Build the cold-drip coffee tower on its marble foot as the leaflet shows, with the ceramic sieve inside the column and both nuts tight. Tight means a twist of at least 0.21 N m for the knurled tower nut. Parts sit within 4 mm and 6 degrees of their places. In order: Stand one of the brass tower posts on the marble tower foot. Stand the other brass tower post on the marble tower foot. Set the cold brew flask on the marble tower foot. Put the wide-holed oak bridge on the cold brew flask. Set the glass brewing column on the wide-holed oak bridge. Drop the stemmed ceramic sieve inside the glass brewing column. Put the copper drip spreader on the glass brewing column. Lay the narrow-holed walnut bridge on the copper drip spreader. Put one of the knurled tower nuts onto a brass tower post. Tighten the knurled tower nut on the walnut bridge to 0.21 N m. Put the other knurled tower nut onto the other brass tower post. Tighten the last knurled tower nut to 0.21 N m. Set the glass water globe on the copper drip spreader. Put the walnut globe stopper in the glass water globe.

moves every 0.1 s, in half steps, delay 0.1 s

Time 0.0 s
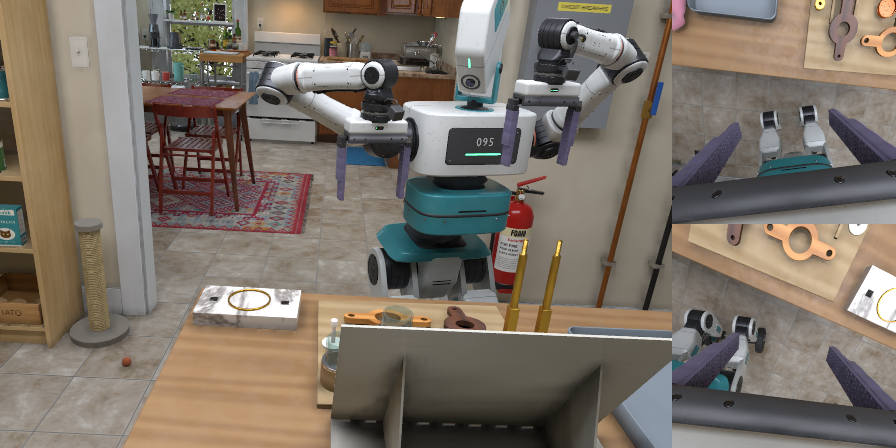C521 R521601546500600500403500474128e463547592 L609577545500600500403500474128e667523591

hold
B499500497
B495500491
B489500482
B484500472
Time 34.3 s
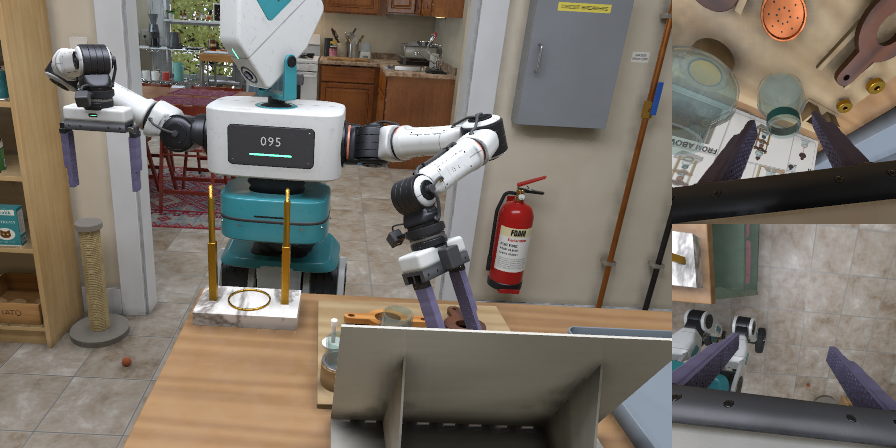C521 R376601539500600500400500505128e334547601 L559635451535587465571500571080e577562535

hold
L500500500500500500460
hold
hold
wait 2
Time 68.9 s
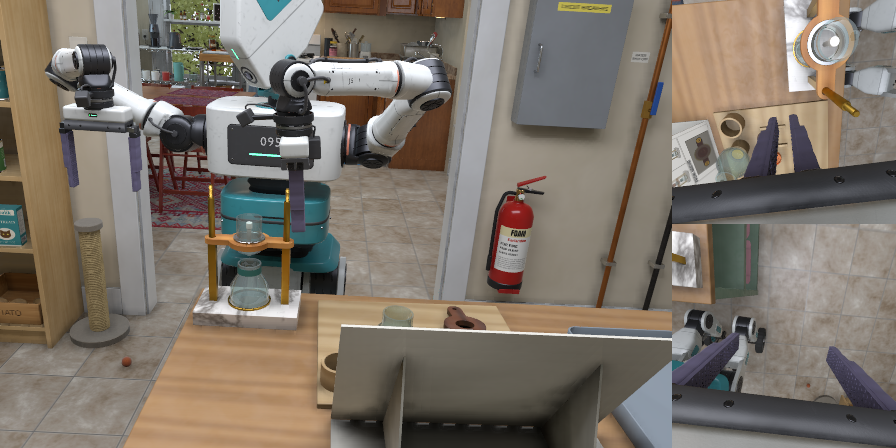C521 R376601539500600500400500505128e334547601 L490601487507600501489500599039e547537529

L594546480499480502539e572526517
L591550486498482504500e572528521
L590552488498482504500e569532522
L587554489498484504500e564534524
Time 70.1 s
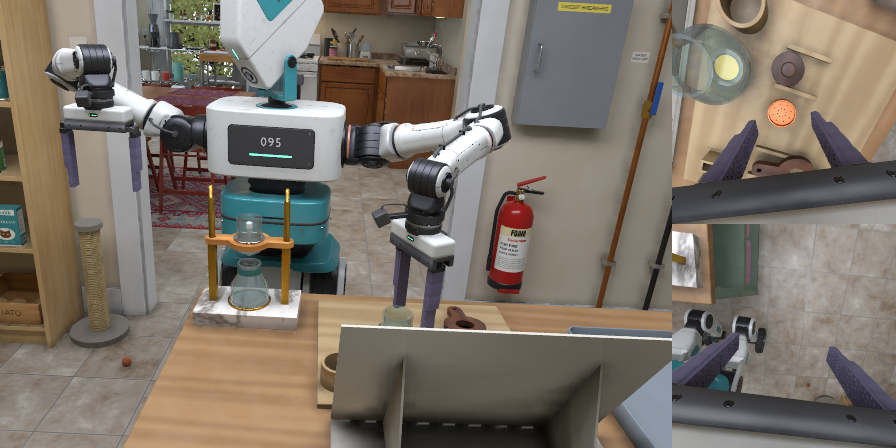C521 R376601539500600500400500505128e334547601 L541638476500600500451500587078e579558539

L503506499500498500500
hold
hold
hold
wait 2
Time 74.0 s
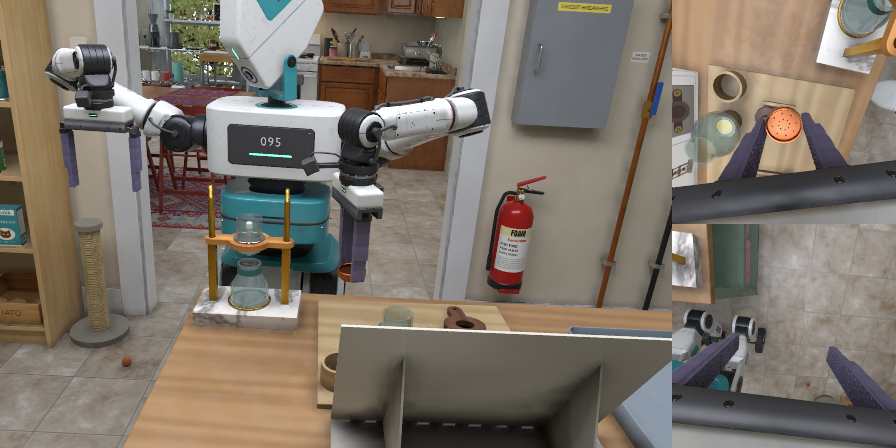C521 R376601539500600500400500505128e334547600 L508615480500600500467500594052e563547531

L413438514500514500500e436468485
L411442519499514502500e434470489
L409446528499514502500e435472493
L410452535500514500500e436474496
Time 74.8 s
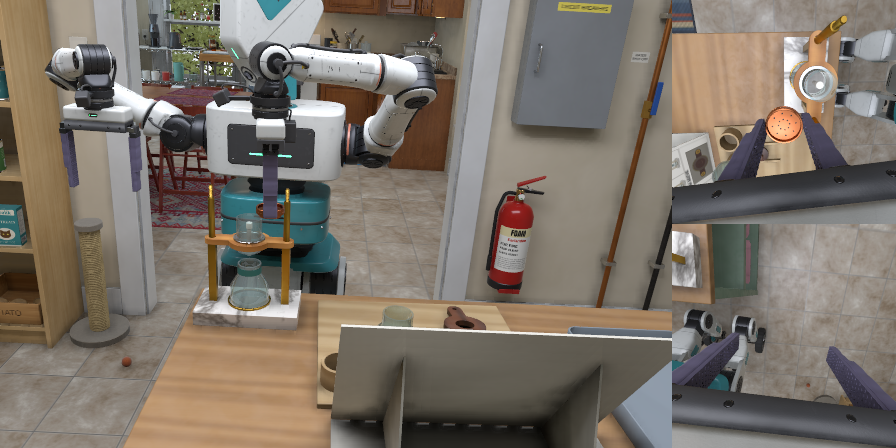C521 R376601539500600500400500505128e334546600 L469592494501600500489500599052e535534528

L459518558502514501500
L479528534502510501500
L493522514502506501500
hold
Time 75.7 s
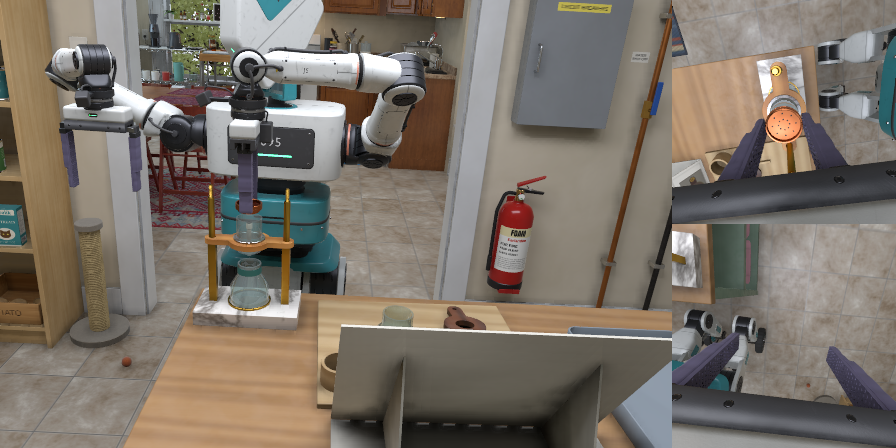C521 R376601539500600500400500505128e334547601 L459597507500600500500500600052e531534528

L501524498e503502499
L498520499
L500512500
hold
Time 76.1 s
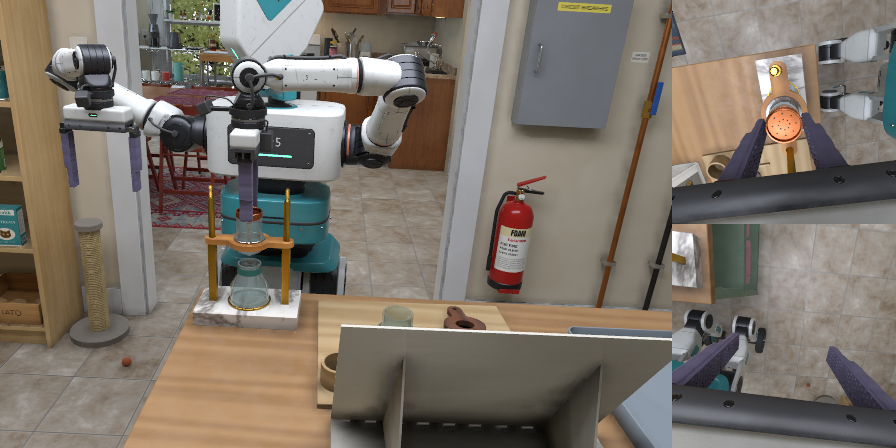C521 R376601539500600500400500505128e334547601 L459601507500600500500500600052e531535527

hold
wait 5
L502500501500500500518
hold
L500500500
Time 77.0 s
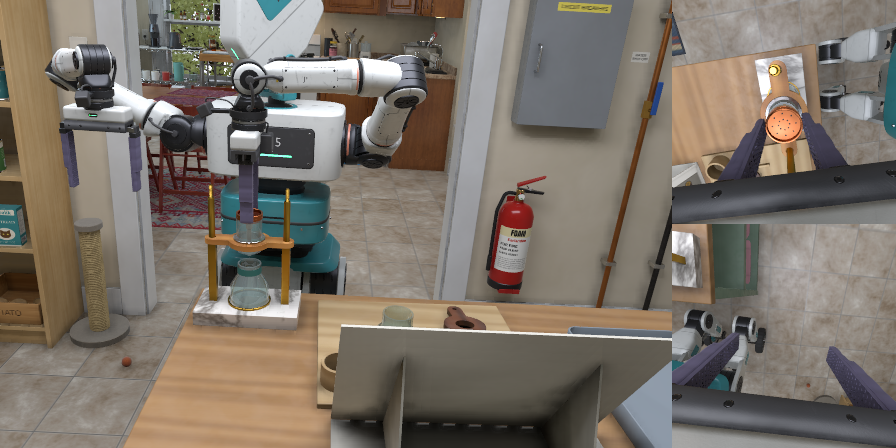C521 R376601539500600500400500505128e334547601 L459602508500600500500500600052e532535527

hold
hold
hold
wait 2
L500478500
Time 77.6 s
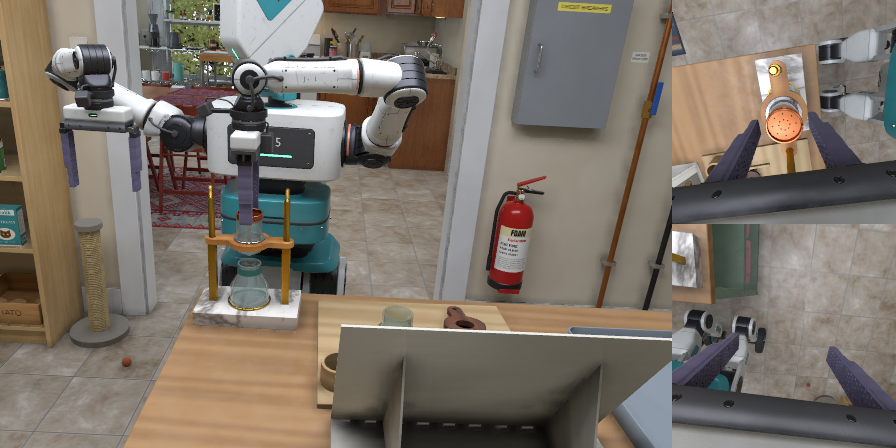C521 R376601539500600500400500505128e334547601 L459602508500600500500500600070e532535527

L503458499500498500500
L518448500499490502500
L539446501500482504500
L566448501500472504500e560480531
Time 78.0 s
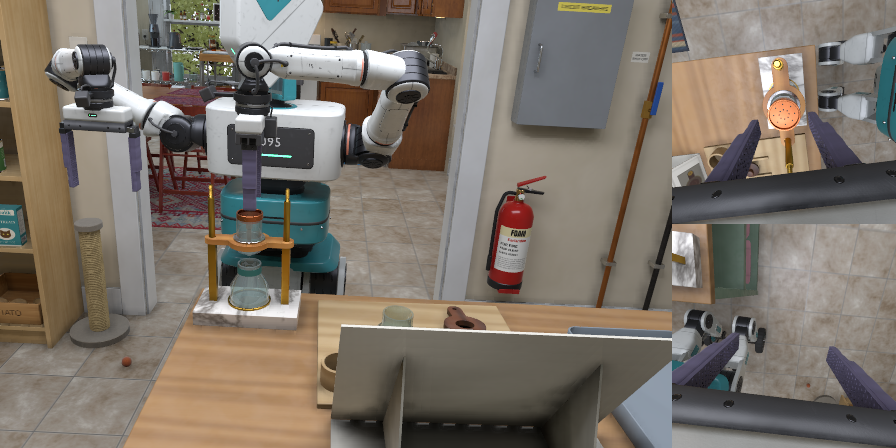C521 R376601539500600500400500505128e334547601 L462592507499600500495500600070e533533529

L587454499499466502500e570482538
L596466499500466500500e575492538
L598478498501464498500e574500535
L600490495501464498500e572508535
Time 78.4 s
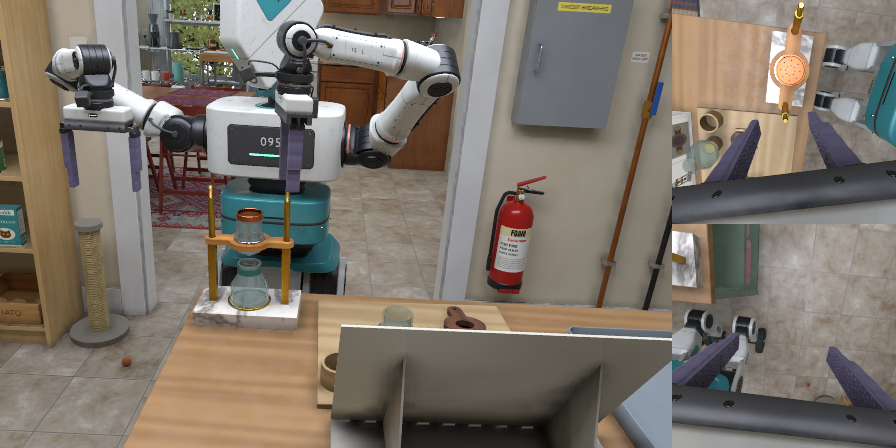C521 R376601539500600500400500505128e334547601 L481584507497600499470500595070e549530536

L598502494501464498538e570514534
L596516493501464498500e569522533
L593524491500464500500e566528534
L591534490500464500500e564532533
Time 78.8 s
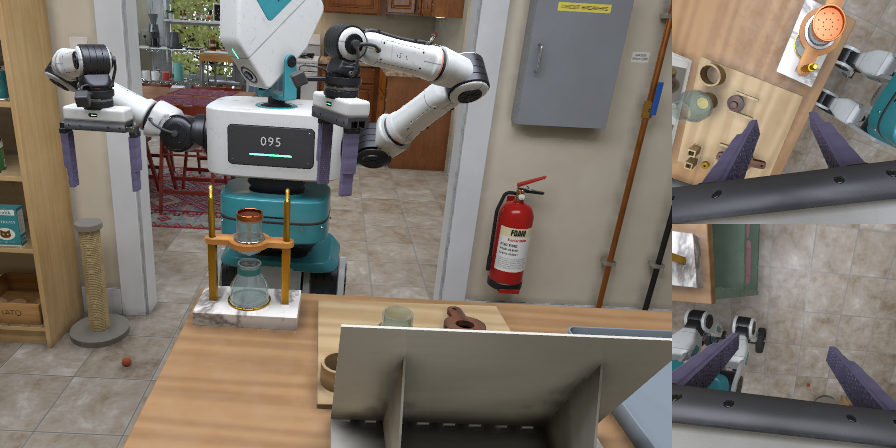C521 R376601539500600500400500505128e334547601 L503585505497600498445500583085e565533544

L589540489500464500500e560536533
L587548490498466499500
L585554490498466499500
L583558489500464500500
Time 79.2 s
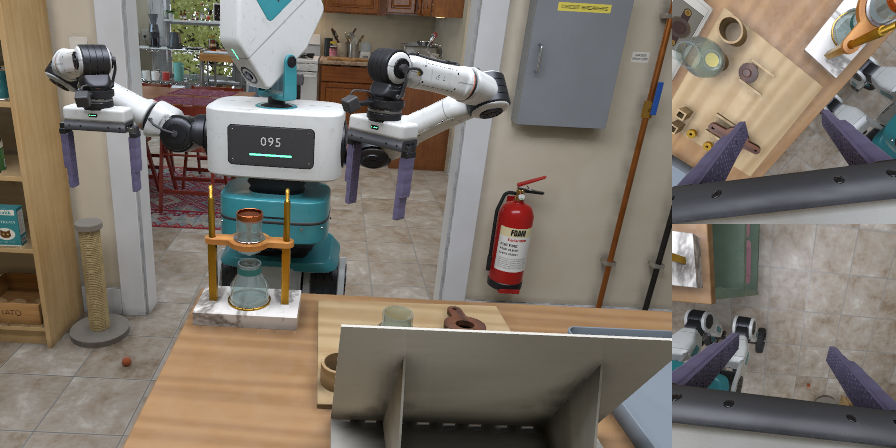C521 R376601539500600500400500505128e334547601 L523595503497600496424500565108e579542552

L584562487500464500500
L582564486498464499500e539546534
L579566487498464499500e535544534
L579566489498464499500e529544532
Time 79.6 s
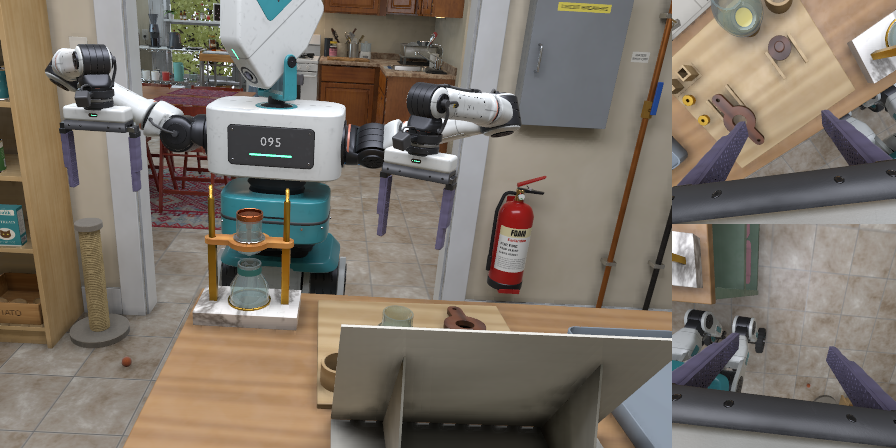C521 R376601539500600500400500505128e334547601 L541609500497600495409500541108e590553559

L579568489498464499500
L575568487496464498500
L573566486496464498500e520554523
L570564487498466499500
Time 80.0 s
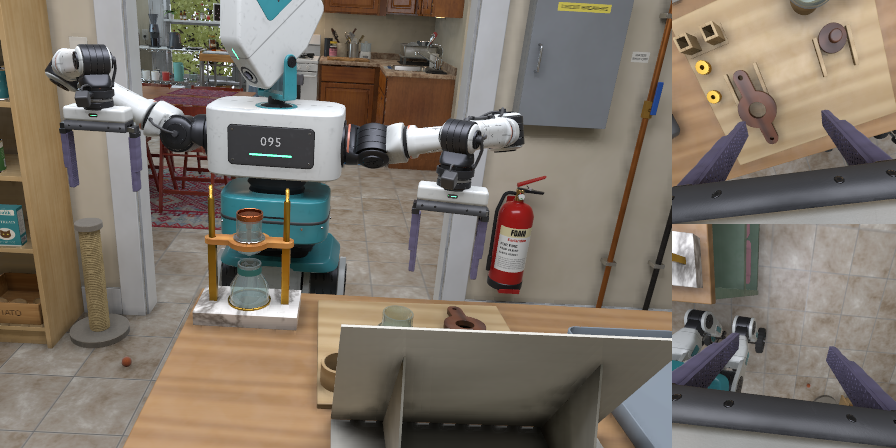C521 R376601539500600500400500505128e334547601 L558624497499600493401500514108e596564565

L562562490498468499500
L544552492496476498500
L522538495496484498500
L508520497
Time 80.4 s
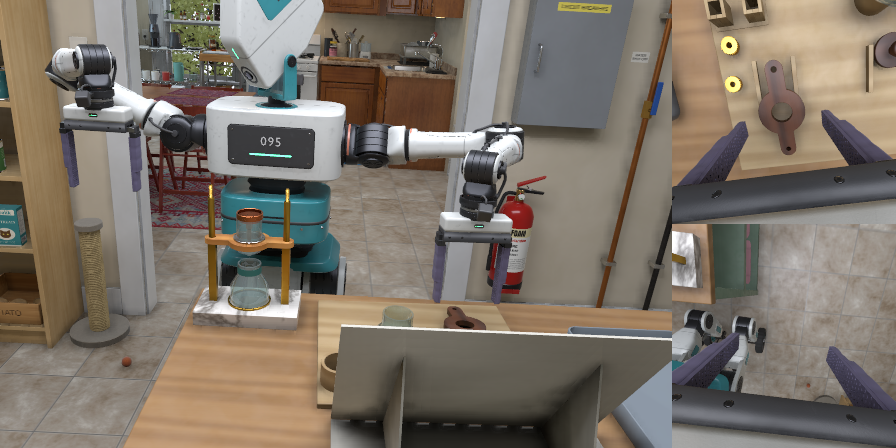C521 R376601539500600500400500505128e334547601 L570636495501600491400500493108e598572569

hold
L500500500500500500500
hold
L500502500
L498514499501500498500
L499528497502502496500
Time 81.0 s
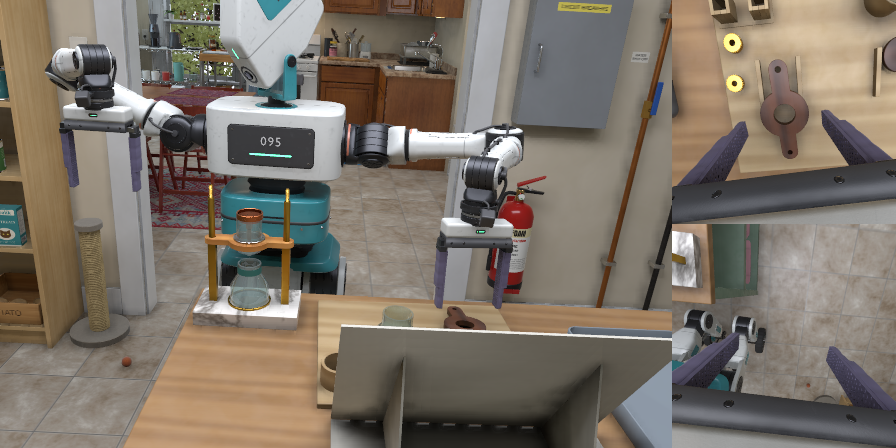C521 R376601539500600500400500505128e334547601 L570638494501600491400500491108e599573570

L499538497
L500540496
L501536498e500512496
L501530498500500500500e500514496
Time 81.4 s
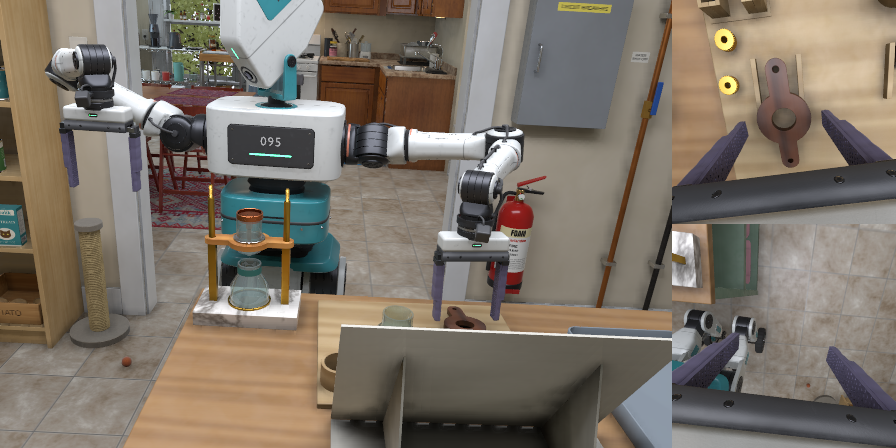C521 R376601539500600500400500505128e334547601 L570647494503600492400502492108e598574567

L501518498
hold
hold
L500500500500500500468
hold
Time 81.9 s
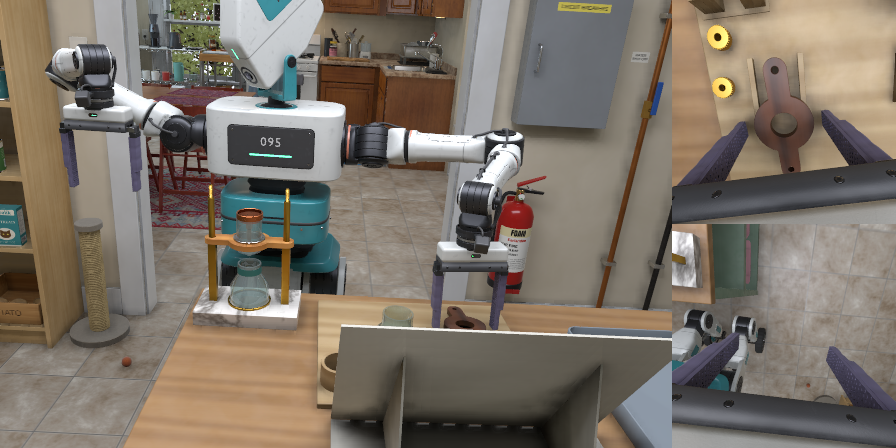C521 R376601539500600500400500505128e334547601 L570650493503600492400502492108e598575567

hold
hold
hold
hold
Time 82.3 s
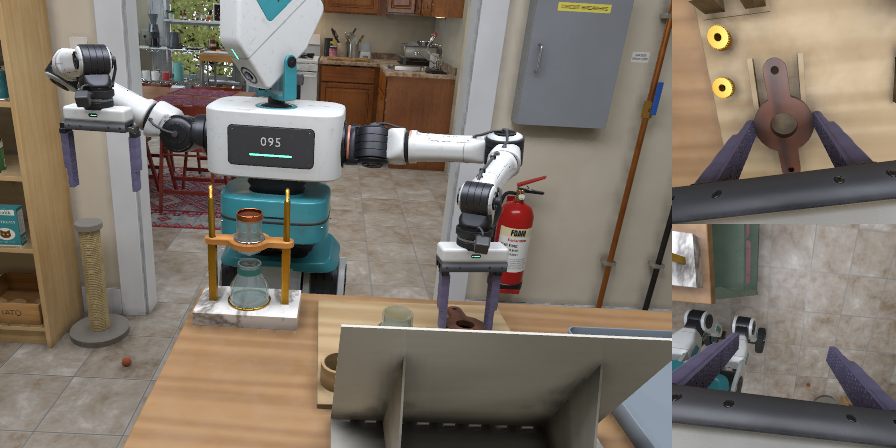C521 R376601539500600500400500505128e334547601 L570650493503600492400502492083e598575567

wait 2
L499480502500500500490
L496458500500504500500
L473442496502514501500
L449432491503526499500
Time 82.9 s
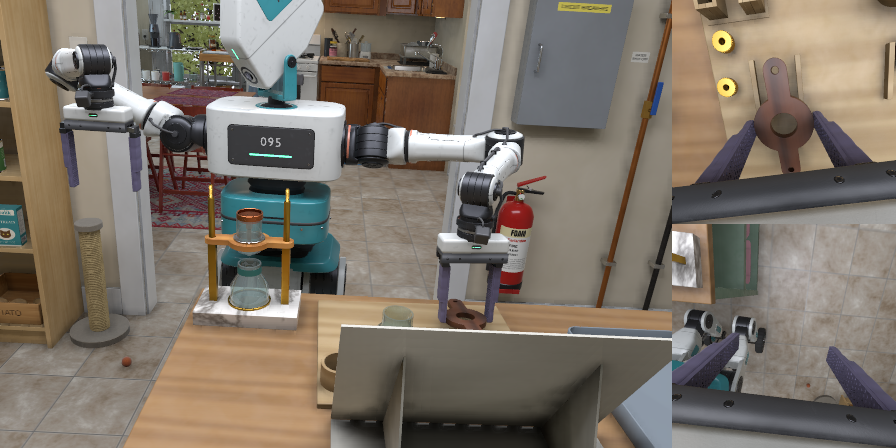C521 R376601539500600500400500505128e334547601 L569644493502600492400502495083e598574568

L435426491503532499500
L430424493502534501500
L428426497502536501500
L429426499502536501500e475458464
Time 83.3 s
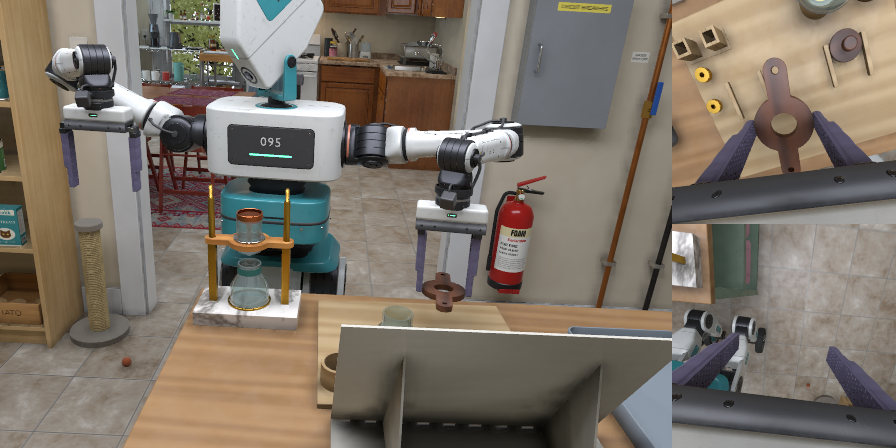C521 R376601539500600500400500505128e334547601 L555628492501600493402502519083e595568561

L429424499504534502500e472450467
L430424502504534502500
L429426506502534501500
L426428507500534500500
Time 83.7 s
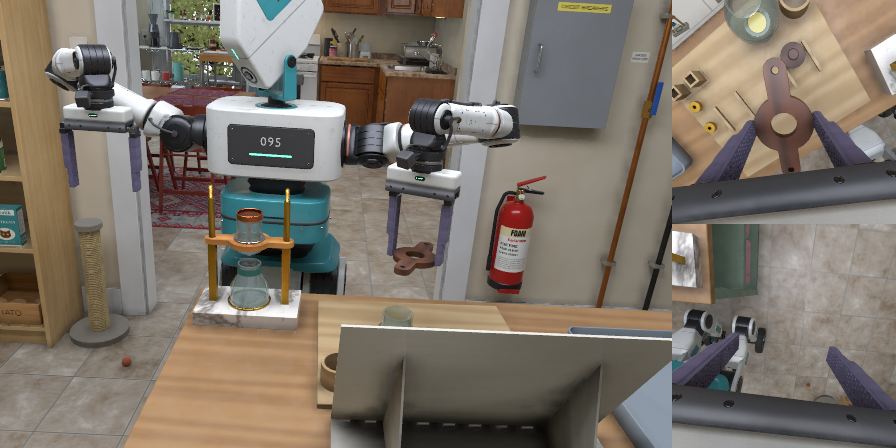C521 R376601539500600500400500505128e334547601 L539611493499600495411502545083e589558553

L425430508502536501500
L424434510503536499500
L423436512503534499500e450454470
L420438515502534501500e447454472
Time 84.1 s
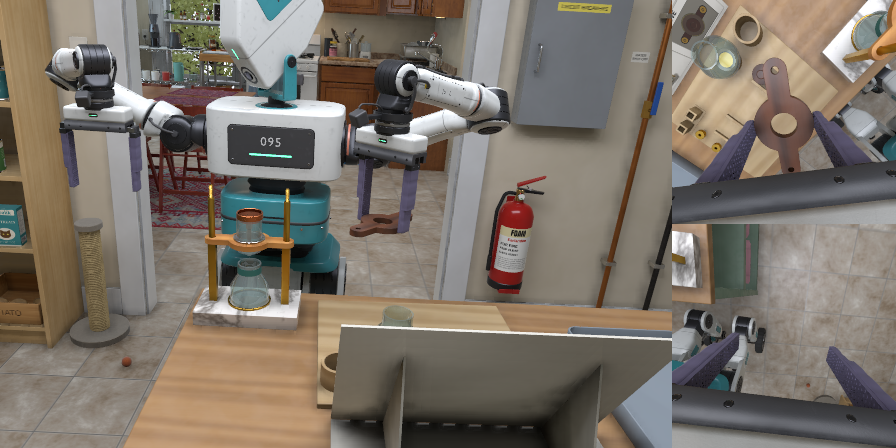C521 R376601539500600500400500505128e334547601 L522596495499600497426501568083e580549545

L417444516502536501500e444460473
L414450517500536500500e440464473
L412456518501534498500e435466473
L409462519501534498500e431468473
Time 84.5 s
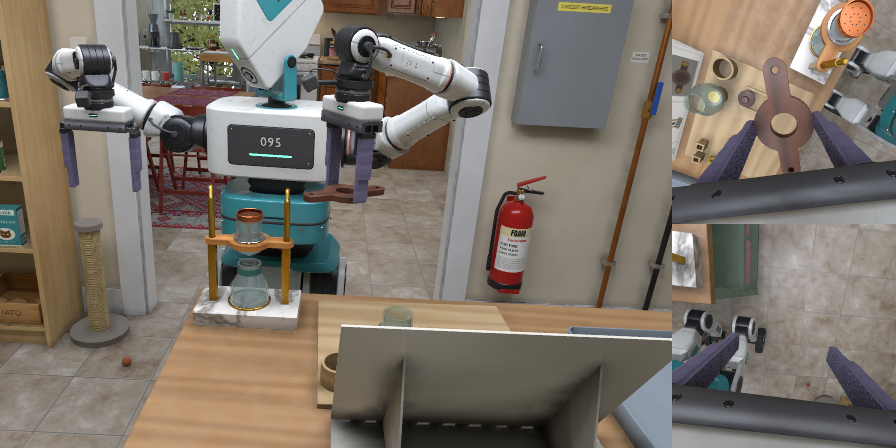C521 R376601539500600500400500505128e334547601 L503583499499600498447501585083e567540539

L405470519502536501500e428474474
L402476520502534501500e425478475
L402486520500534500500e420482477
L400496519500534500500e419488479
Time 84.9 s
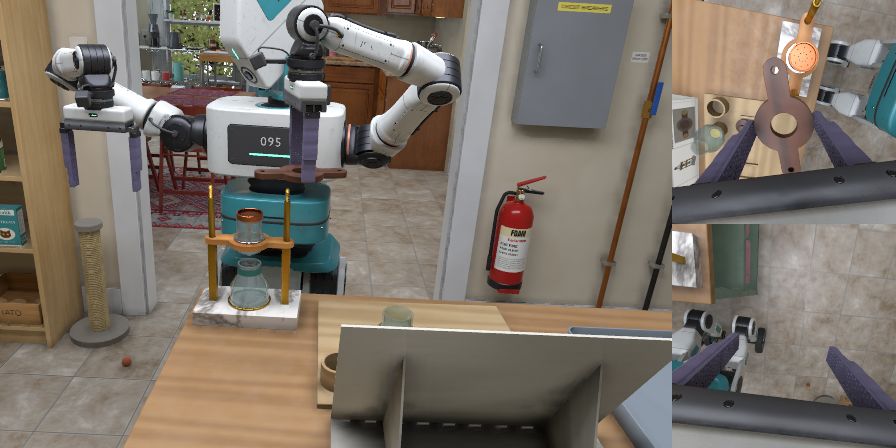C521 R376601539500600500400500505128e334546601 L482577504500600500472500596083e550533534

L401506517501534498500e416496480
L409516514501532498500e422500483
L438524508500522500500
L470526503499514502500
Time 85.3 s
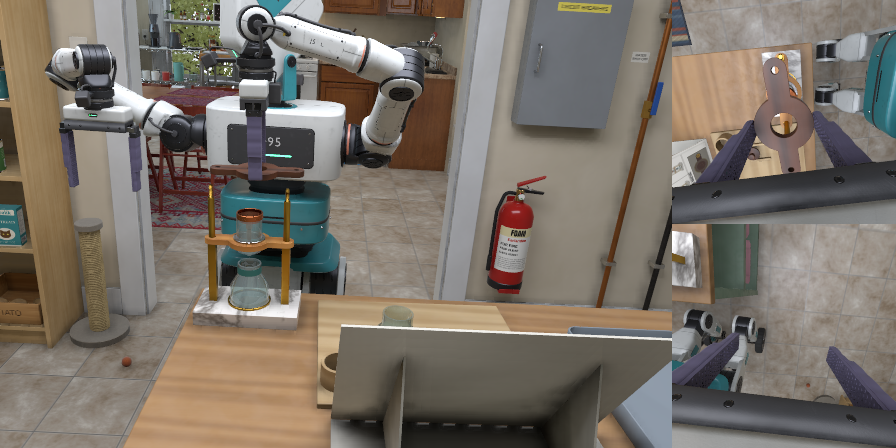C521 R375601539500600500400500505128e334546600 L461580507502600500498500600083e529532529

L490516502
L497506501
hold
hold
L501510498
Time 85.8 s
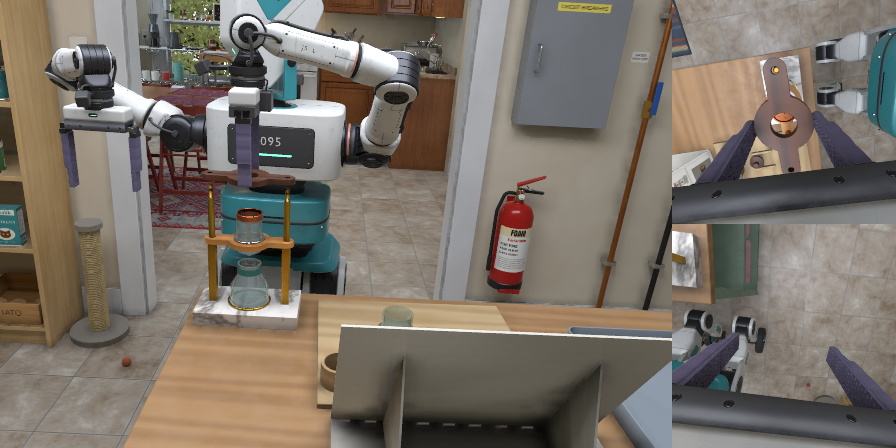C521 R376601539500600500400500505128e334547601 L459582508501600500501500600083e529533528

L500520500
L502524501
L502526501
L500530500
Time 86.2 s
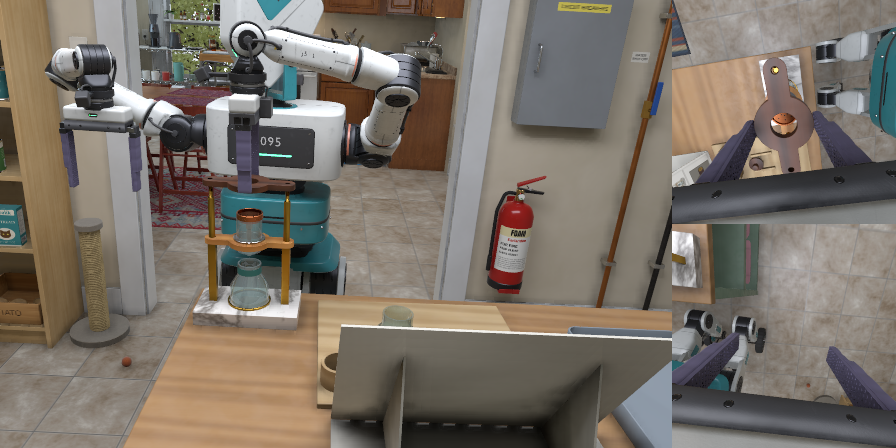C521 R376601539500600500400500505128e334547601 L459586508501600500501500600083e529535527

L501532498
L500520500
L500506500
hold
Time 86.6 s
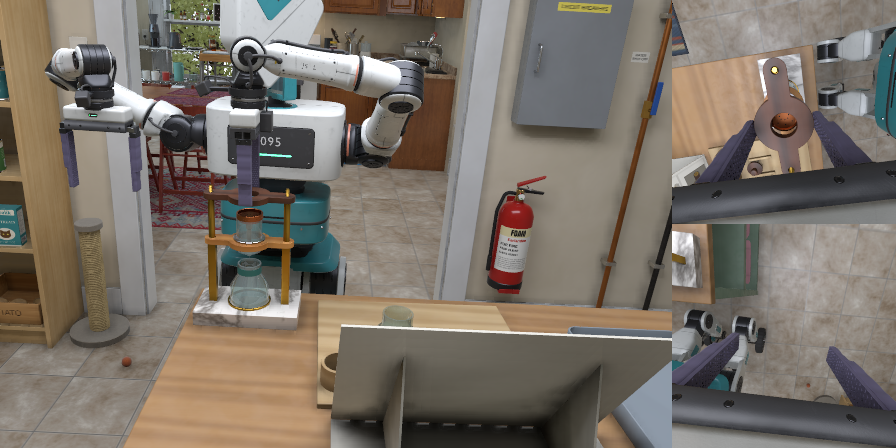C521 R376601539500600500400500505128e334547601 L459592508501600500501500600083e531537525

L500502500
L500502500501500498517
hold
hold
hold
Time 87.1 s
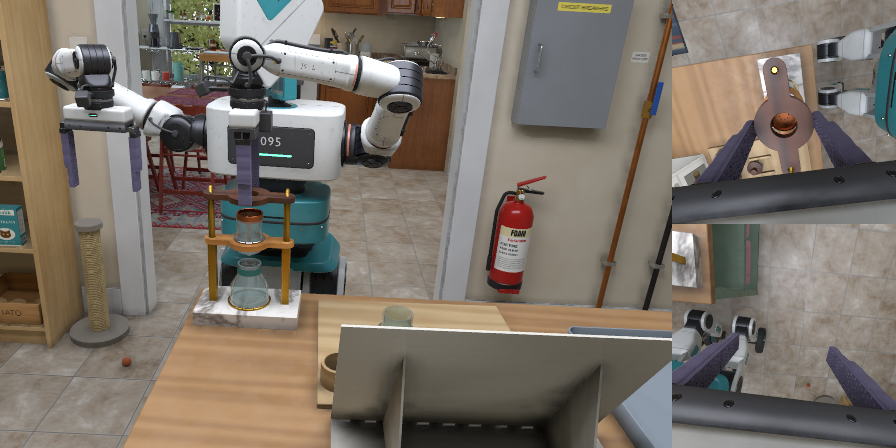C521 R376601539500600500400500505128e334547600 L459592508502600500501500600083e530537525

L500500500
hold
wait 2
L500478500e497486510
L500458500e492478516
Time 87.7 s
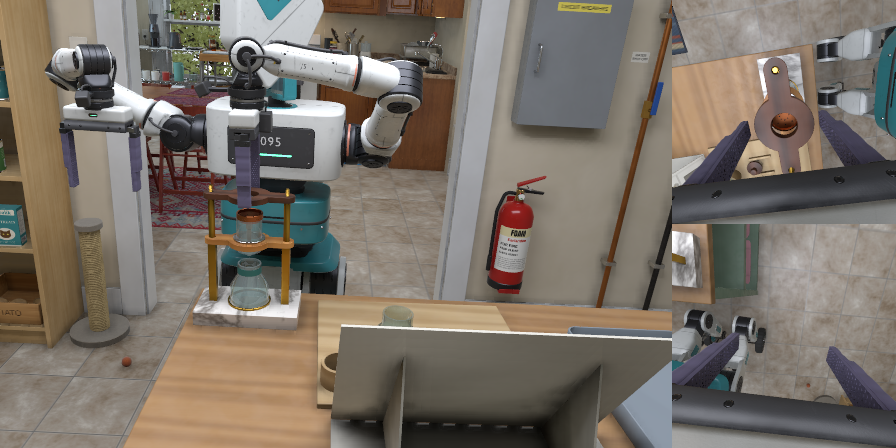C521 R376601539500600500400500505128e334547601 L459591508502600500501500600100e530536526

L500452500499496502500
L504458495499488502500
L517470488498478504500
L531484482499470506500
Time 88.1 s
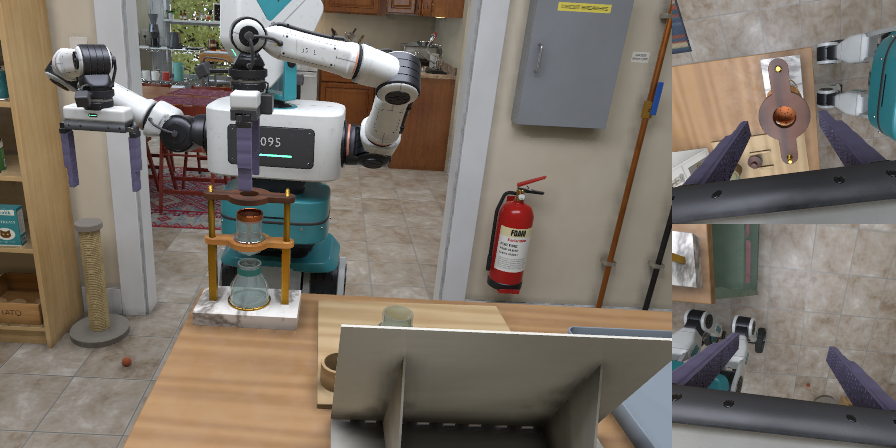C521 R376601539500600500400500505128e334547601 L460582507501600500496500600100e529533528

L549490472499464506500
L564490464498464504500
L577492459499464502500e558502514
L586496459499464502500e560502518
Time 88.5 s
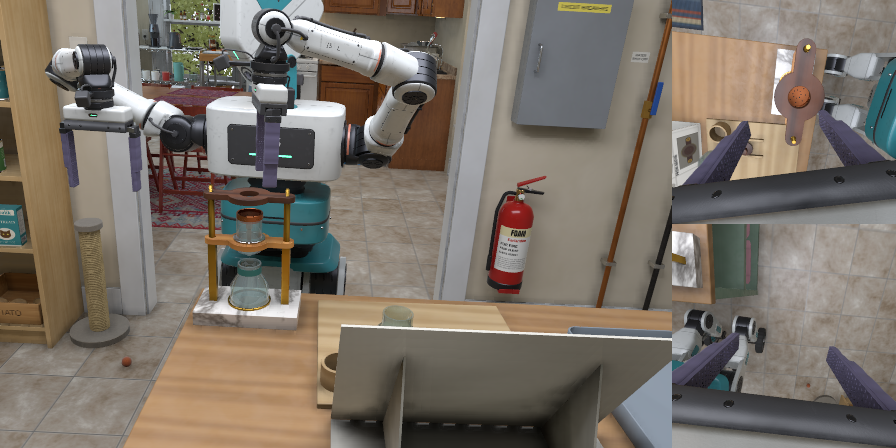C521 R376601539500600500400500505128e334547601 L470579501497600498471501596100e539533530

L591500464500464500500e560508518
L592504466500464500500e557512516
L590506470500464500500e554512517
L588510473501464498500e550514517
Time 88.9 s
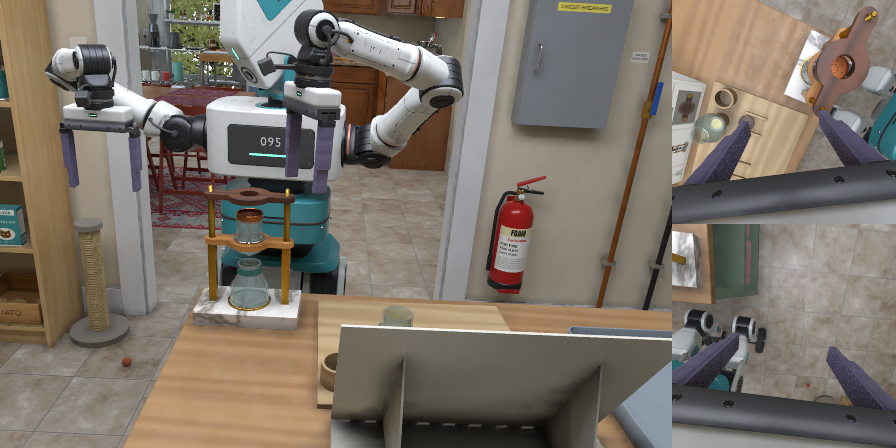C521 R376601539500600500400500505128e334547601 L489579493496600497446500584100e552535533

L586514477501464498500e547514518
L585516481501464498460e545514522
L583518484501464498460
L579522487501464498460
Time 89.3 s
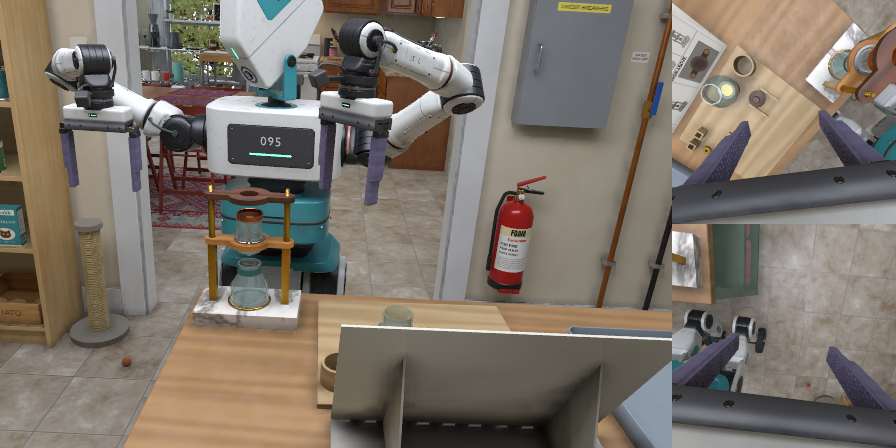C521 R376601539500600500400500505128e334547601 L511582487497600497422499563100e566539539

L577526488501464498500
L576528490501464498460
L572528492501464498477e534516523
L571532494501464498500e532516522
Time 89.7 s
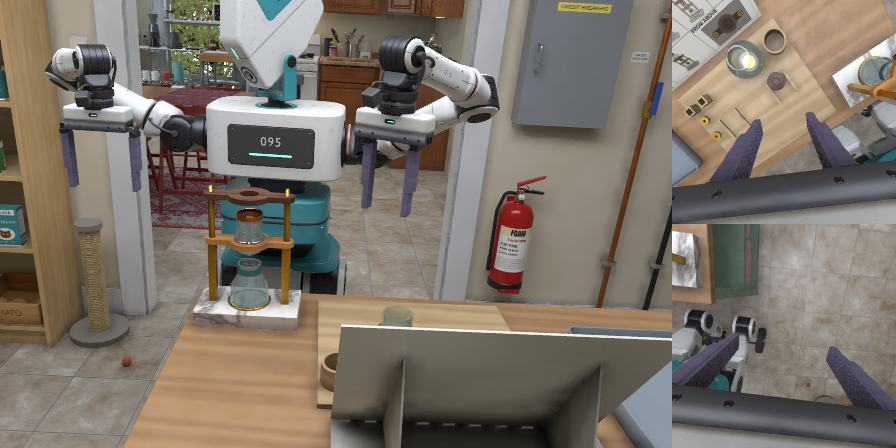C521 R376601539500600500400500505128e334547601 L528588484498600497408500538052e574544543

L569534495501464498500e531520519
L569536495501464498500e529522518
L568538497503464499500e528524520
L567540499502464501500e526524519
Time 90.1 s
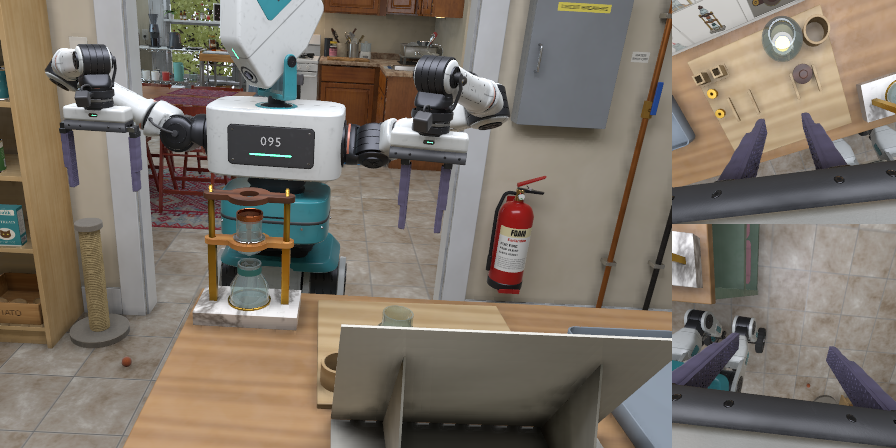C521 R376601539500600500400500505128e334547601 L542595483500600498401500515052e580548546

L565542498500464500500
L563544497501464498500
L563546497501464498500
L562548496500464500500
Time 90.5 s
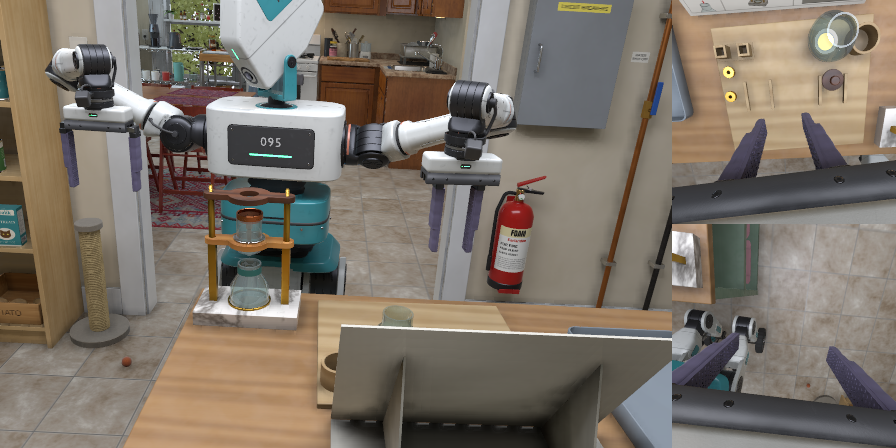C521 R376601539500600500400500505128e334547601 L556604482500600499401500487052e585553550

L561550498500464500500
L561550498501464498500
L556550498501464498500e512516512
L555552497500464500500
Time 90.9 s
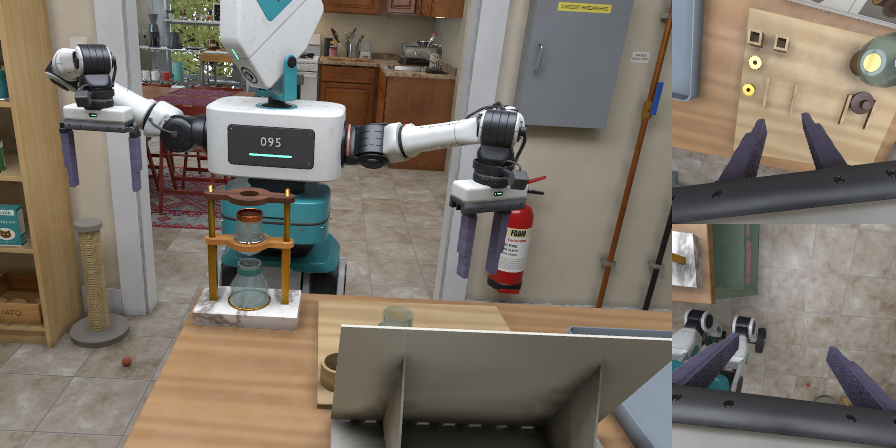C521 R376601539500600500400500505128e334547601 L570615481500600500409500459052e589559553

L553552496500464500500
L551552496500464500500
L547548494498464499500
L542546496498464499500
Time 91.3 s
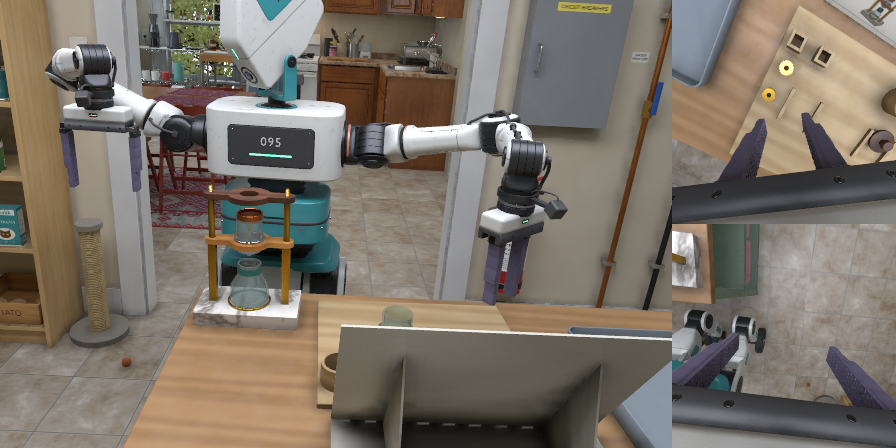C521 R376601539500600500400500505128e334547601 L583628480500600500426500433052e592565555

L533540496500466500500
L524534496500466500500
L512530497500474500500
L505524498500484500500
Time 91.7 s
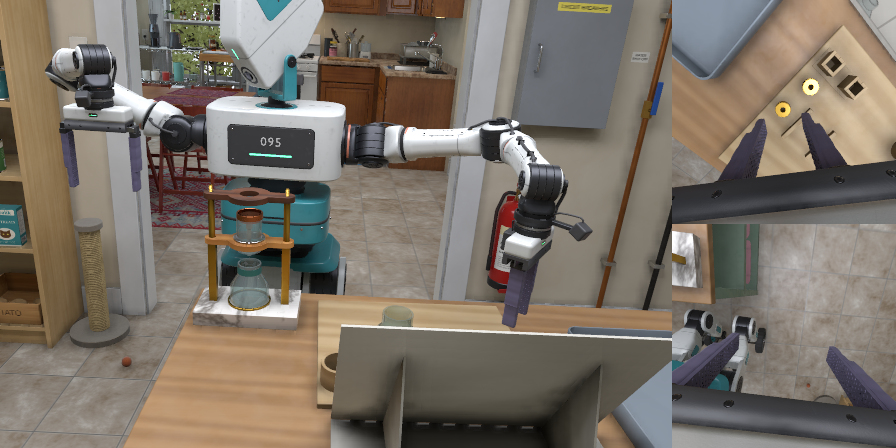C521 R376601539500600500400500505128e334547601 L589636479500600500444500417052e592567554

L500512500
L500504500
hold
hold
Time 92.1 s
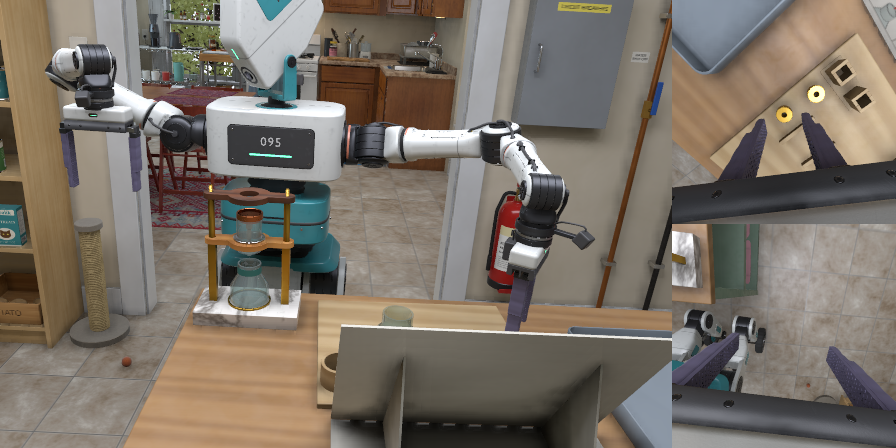C521 R376601539500600500400500505128e334547601 L590639479500600500450500414052e592568554

L500514500
L498530499
L500540500
L500542500
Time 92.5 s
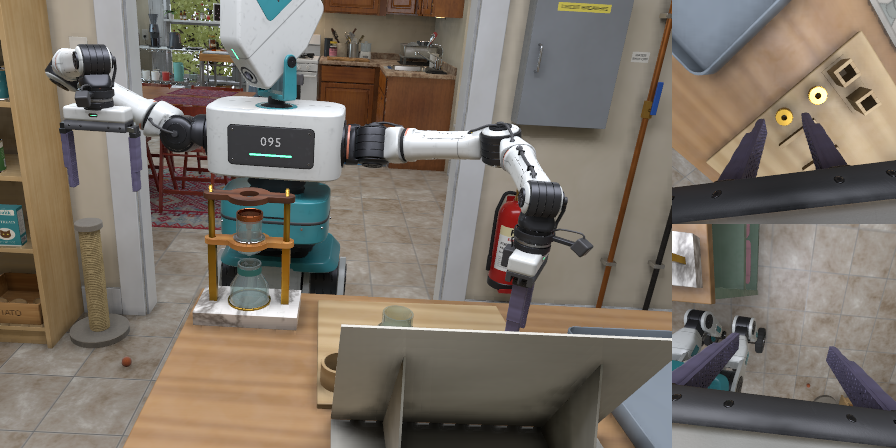C521 R376601539500600500400500505128e334547601 L590645479500600500450500414052e592570554

L500538500
L500530500
L501516498498498499500
hold
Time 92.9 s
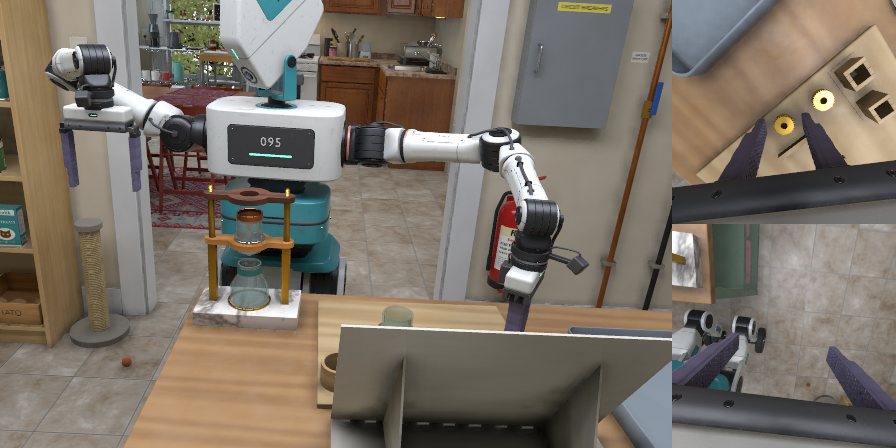C521 R376601539500600500400500505128e334547601 L590652479500600500450500414052e592571553

L500500500
L500500500500500500464
hold
L500502500
hold
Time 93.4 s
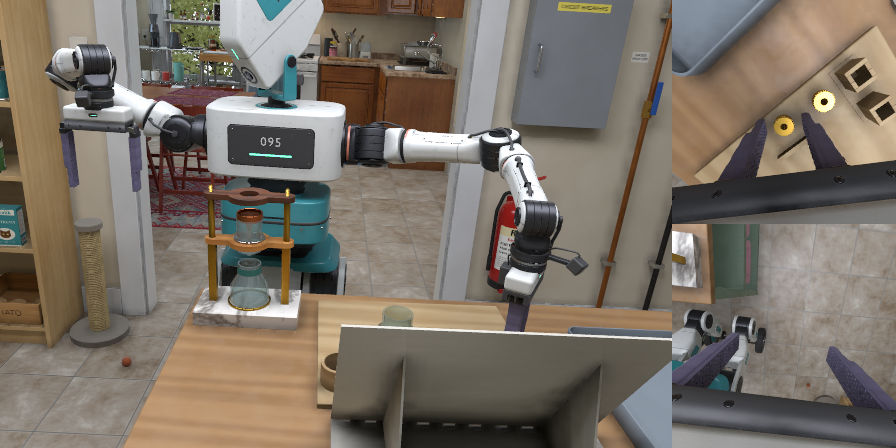C521 R376601539500600500400500505128e334547601 L590652479500600500450500413046e592572553

hold
hold
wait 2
L498478499
L491454500
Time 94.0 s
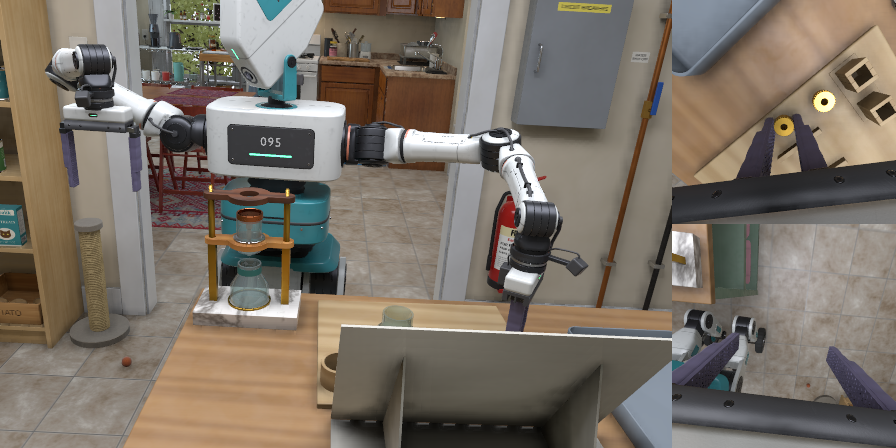C521 R376601539500600500400500505128e334547601 L590652479500600500450500413027e592572553

L463440498500498500500
L435438498
L419436497503498499500
L415434497502498501500
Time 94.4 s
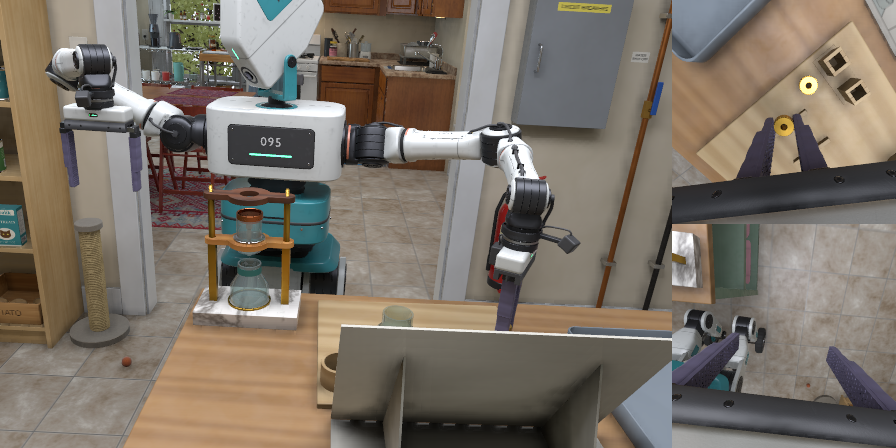C521 R376601539500600500400500505128e334547601 L582640479500600499451499413027e592568554

L412434498e482466482
L411436500e477462478
L411436500500498500500e475464477
L412436502e473468474
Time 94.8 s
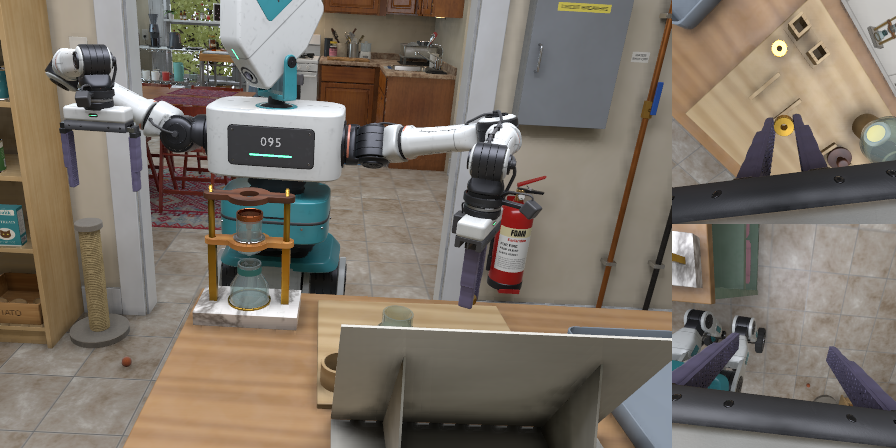C521 R376601539500600500400500505128e334547601 L563626479500600500452500412027e588561550

L412436502e468464474
L412438504e466462475
L412440509e463462476
L411442511e460462477
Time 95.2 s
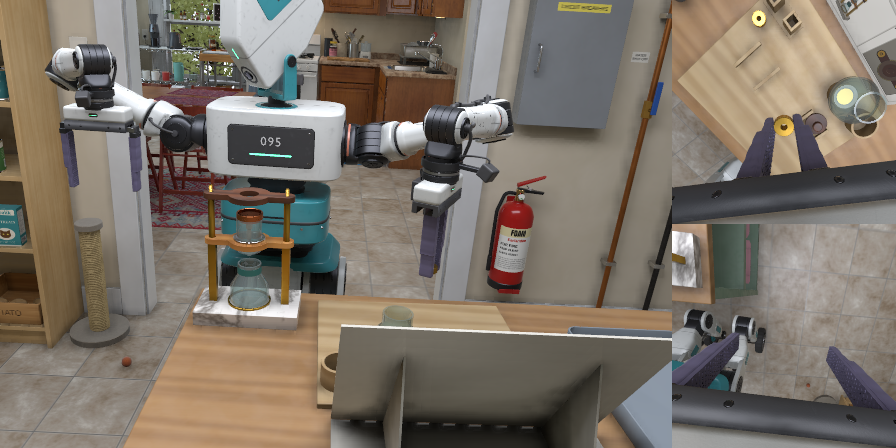C521 R376601539500600500400500505128e334546600 L541610480501600500453500412027e579551543

L410442512e456462477
L406444515e453464478
L405448517e450464480
L406452520e447464481
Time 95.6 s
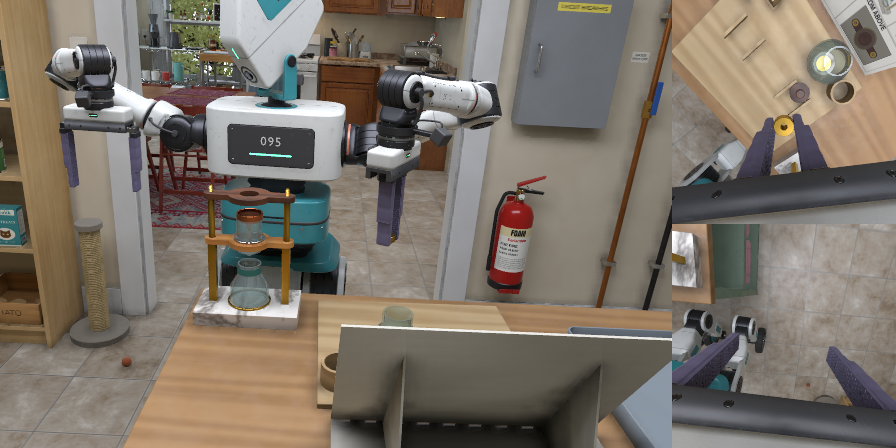C521 R376601539500600500400500505128e334547600 L523599483501600500453500412027e571545539

L406456521e444466482
L402458524e441466485
L401462526e438468486
L402466529499502502500e435472487
